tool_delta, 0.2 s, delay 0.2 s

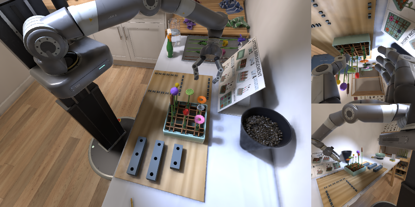R 219 635 622, -19 77 -61, 91 -9 -40, 77, tips 0 -51 176, 30 49 178, 0 50 178, -30 50 178. Base. Camera 835, -8 80 59, 100 10 0

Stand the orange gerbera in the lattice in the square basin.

R477492466501500500503t500498500i500501500m500501500r500500500 B500500500
